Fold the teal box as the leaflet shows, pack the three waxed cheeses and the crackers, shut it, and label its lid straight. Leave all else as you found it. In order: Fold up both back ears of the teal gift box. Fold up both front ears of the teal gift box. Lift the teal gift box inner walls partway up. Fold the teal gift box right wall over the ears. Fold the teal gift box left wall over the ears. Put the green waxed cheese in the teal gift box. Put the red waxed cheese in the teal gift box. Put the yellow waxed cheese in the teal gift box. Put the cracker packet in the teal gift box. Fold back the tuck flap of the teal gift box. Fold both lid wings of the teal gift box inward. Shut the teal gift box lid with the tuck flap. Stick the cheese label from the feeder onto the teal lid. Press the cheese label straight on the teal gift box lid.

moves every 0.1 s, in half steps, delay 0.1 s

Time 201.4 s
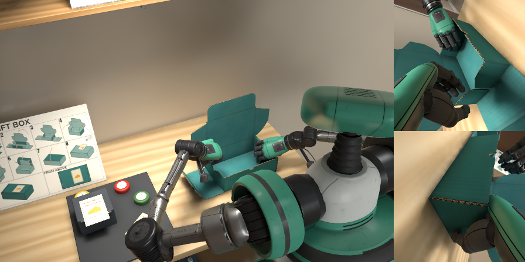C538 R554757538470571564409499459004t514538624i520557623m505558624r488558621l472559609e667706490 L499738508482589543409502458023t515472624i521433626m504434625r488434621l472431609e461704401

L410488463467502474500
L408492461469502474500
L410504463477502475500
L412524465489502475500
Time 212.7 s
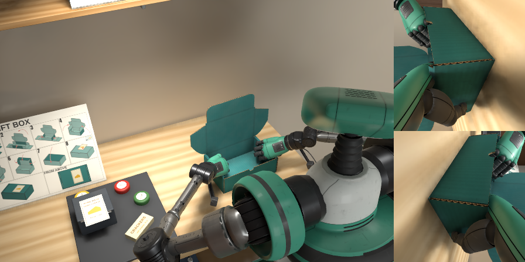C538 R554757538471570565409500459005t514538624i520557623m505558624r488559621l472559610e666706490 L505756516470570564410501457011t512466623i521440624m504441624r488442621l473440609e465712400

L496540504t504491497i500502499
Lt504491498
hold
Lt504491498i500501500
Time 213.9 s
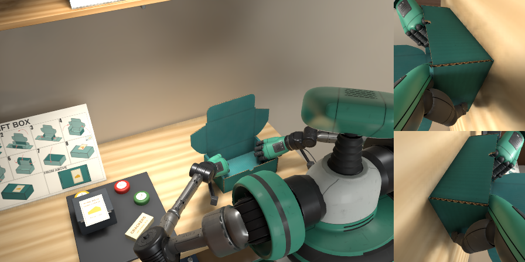C538 R554757538471571565409500460005t514538624i520557623m505558624r488558621l472559610e667706490 L505757516469572563410500456008t513466623i521443623m504443623r488442621l473440609e465712400

L498504504i499510496l500501500
Lt504473488
hold
hold
L500510502
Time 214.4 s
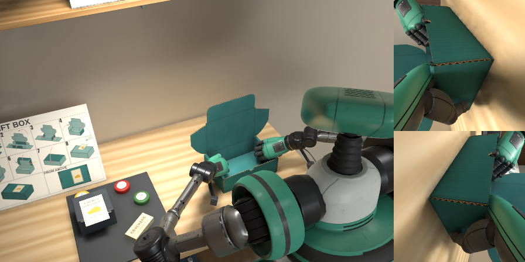C538 R554757538471570565409500460005t514538624i520557623m505558624r488558621l472559610e667706490 L504757516469571563410499456004t515464623i521445623m504444623r488443621l473441609e465712400

L500512502t503474488
L500516502
L500518502t502473488i500508497
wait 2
L500518504
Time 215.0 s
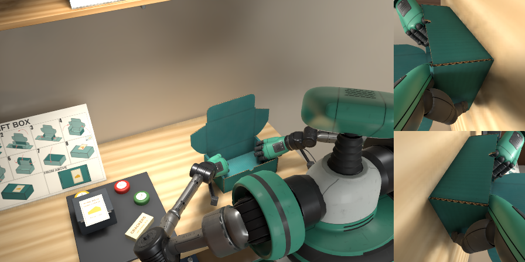C538 R554757538471570565409500460005t514538624i520557623m505558624r488558621l472559610e667706490 L504757516469571563410499456004t514464623i521445623m504445623r488443621l473441609e465712400

L500520504t502479491i499505498m500501499
L500522502t501483493i499502499
L500526502t500486495i500501500m500499501
L498528504t502487496
L498530504t503489497i500501500m500499501
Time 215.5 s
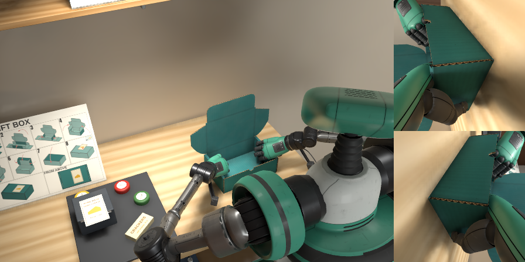C538 R554757538471570565409500460005t514538624i520557623m505558624r488558621l472559610e667706490 L505757516469571563410500456005t514465623i521445623m504444623r488443621l473441609e465712400

L498534504t503489497i499500500m500499500
L498536502t503490497i500499500
L496538502
L496540502t503490497m500499500
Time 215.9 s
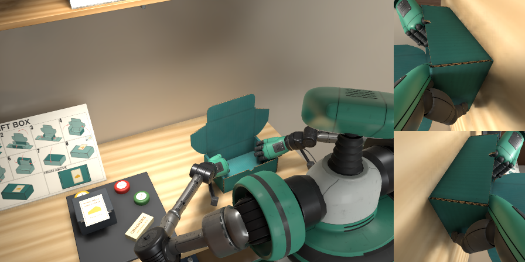C538 R554757538471570565409500460005t514538624i520557623m505558624r488558621l472559610e666706490 L505757516469571563410500456008t513466624i520445623m504443624r488443621l473441609e465712400

Li500499500
Lt503490497
Lt503490497
hold
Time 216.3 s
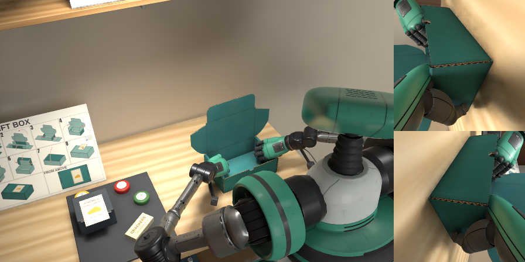C538 R554757538471570565408500460005t514538624i520557623m505558624r488558621l472559610e666706490 L505758516470572562410500456009t513467624i521443623m504442624r488443621l473441609e465712401

hold
hold
hold
Lt503490497
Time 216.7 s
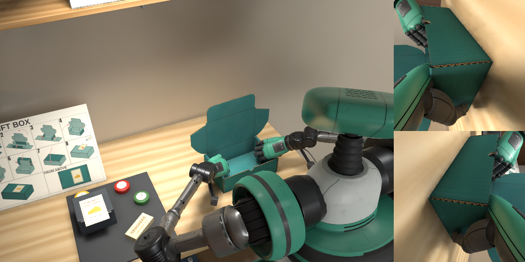C538 R554757538471570565408500460005t514538624i520557623m505558624r488558621l472559610e666706490 L505758516470572562410500457010t512467624i521443623m504442624r488443621l473441609e465712401

hold
hold
hold
hold
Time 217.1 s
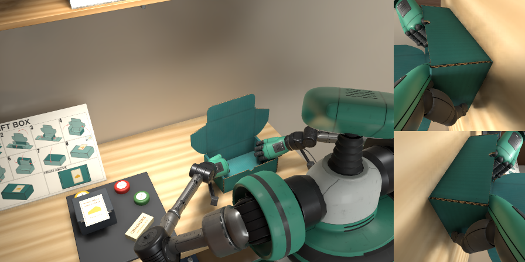C538 R554757538471570565408500460005t514538624i520557623m505558624r488558621l472559610e666706490 L505758516470572562410500457010t512467623i521443623m504442624r488443621l473441609e465712401

hold
hold
hold
hold
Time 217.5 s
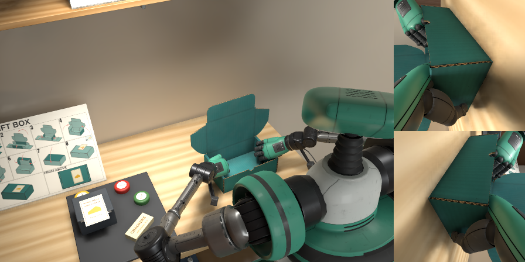C538 R554757538471570565408500460005t514538624i520557623m505558624r488558621l472559610e666706490 L505758516470572562410500457010t512467623i521443623m504442624r488443621l473441609e465712401

hold
hold
hold
hold
hold
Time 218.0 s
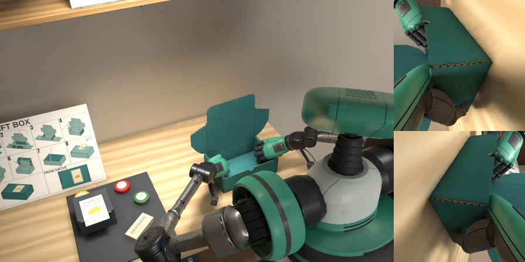C538 R554757538471570565408500460005t514538624i520557623m505558624r488558621l472559610e666706490 L505758516470572562410500457010t512467623i521443623m504442624r488443621l473441609e465712401

hold
hold
hold
hold
hold
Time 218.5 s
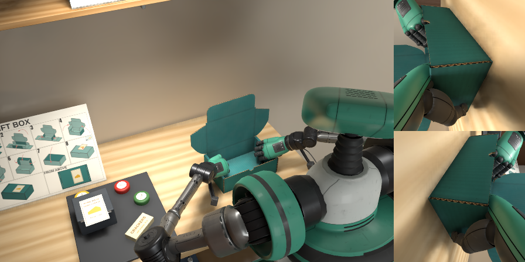C538 R554757538471570565408500460005t514538624i520557623m505558624r488558621l472559610e666706490 L505758516470572562410500457010t512467623i521443623m504442624r488443621l473441609e465712401

hold
hold
hold
hold
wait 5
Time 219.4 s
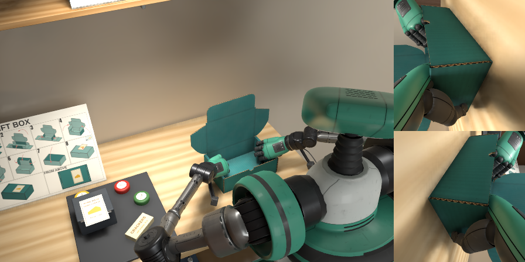C538 R554757538471570565408500460005t514538624i520557623m505558624r488558621l472559610e666706490 L505758516470572562410500457010t512467623i521443623m504442624r488443621l473441609e465712401

hold
hold
hold
hold
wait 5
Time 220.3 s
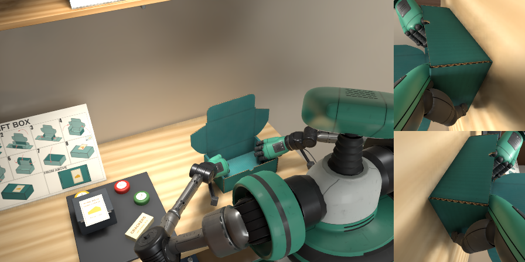C538 R554757538471570565408500460005t514538624i520557623m505558624r488558621l472559610e666706490 L505758516470572562410500457010t512467623i521443623m504442624r488443621l473441609e465712401

hold
hold
hold
hold
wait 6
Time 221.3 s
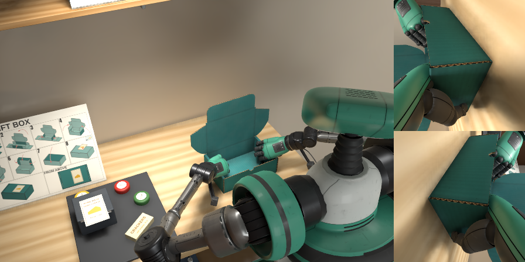C538 R554757538471570565408500460005t514538624i520557623m505558624r488558621l472559610e666706490 L505758516470572562410500456010t512467623i521443623m504442624r488443621l473441609e465712401

hold
hold
hold
hold
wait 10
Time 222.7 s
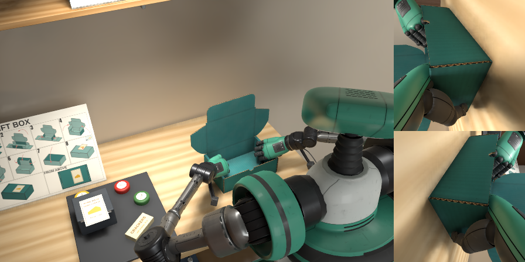C538 R554757538471570565408500460005t514538624i520557623m505558624r488558621l472559610e666706490 L505758516470572562410500456010t512467623i521443623m504442624r488443621l473441609e465712401

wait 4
R500512502 L496522504506504502500
R500504502504498502500 L498510504504502500500t504484495i500503499m500502500
R498498502 L498502506t505478492i500507498m500503499
R498498502504498504500 L498500506t505478492m500503499
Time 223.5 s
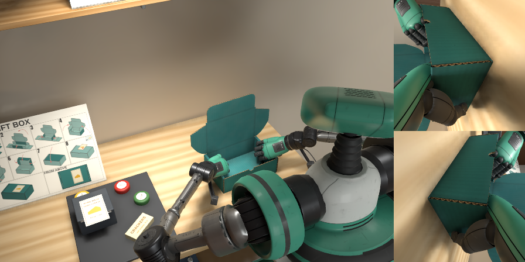C538 R554757538472571565408500460005t514538624i520557624m505558624r488558621l472559610e667706490 L505758516470573561410500456007t512466623i521445623m504443624r488443621l473441609e465712401

Lt504478492i499507498m500503499r500501500l500502500
Rr500498499 Li499508497m500504499r500502500
Lt503478492l500502500
R500500500500500500500 L500500500500500500500r500503499
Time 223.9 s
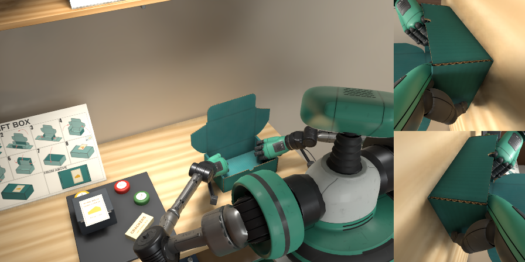C538 R554756538471570565408500460005t515538624i520557624m505558624r488558621l472559610e667706490 L504757517470572563410500456004t514464623i521445624m504444624r488444622l472443609e465712400

Lt503478491r500504499
hold
Li500509496
hold
R498498500t502516494i500497499m500498499r500499500 L500500500r501504498
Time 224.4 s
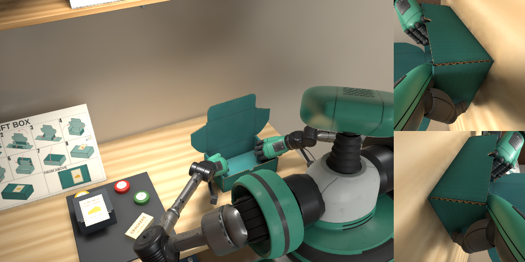C538 R554756538472570565408500460005t515538624i520557624m505558624r488558621l472559610e667706490 L504757517469572562410500456004t513464623i521445624m504444624r487444622l472443609e465712400

R496494502 L502496500502502498500
R489490509498500502500m500497499 L497490510502504498500
R481490521498502502500t502517494 L486488527502506498500
R472490532500504502500t502520492i500495498m500496499r500498499 L475488547500506500500
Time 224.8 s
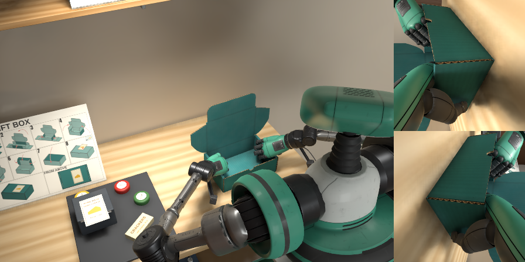C538 R554755539472570565408500460005t514537624i521557624m505558624r488559621l472559610e667706490 L504756517470572563410500457004t514464623i522445624m504444624r488445622l472443609e465711401

R468492542500506502500t502522491i500494498 L469490556500508500500t502478491r500503499
R472494536500506500500t503523490i500493497m500495498 L475490549
R483496517500504500500 L487494525
L500496506
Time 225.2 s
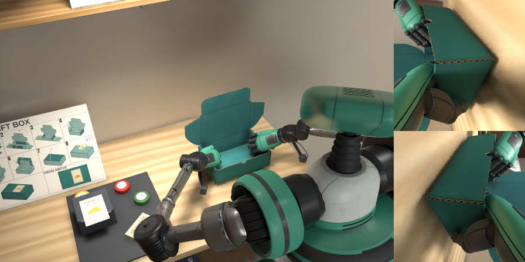C538 R549754546474571566407500463005t514538624i521557624m504558624r487558621l472559610e660708493 L498755527473572564408500461004t513464623i522445624m504444624r487445622l472443609e465709408

hold
hold
B499503501
B497512502
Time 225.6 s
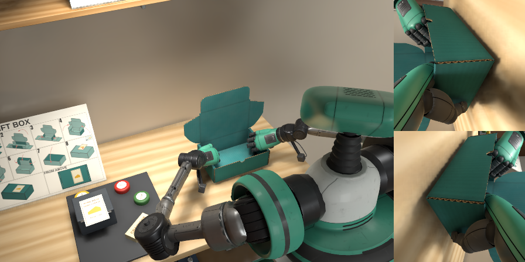C538 R548753547474570566407500464004t514538624i521557623m504558624r487558621l472559610e659708493 L498754528473572564408500461004t513464623i522445623m504444624r487445622l472443609e465709409

B494525504
B491535506
L494498494 B489541507
R492496494 B490541507
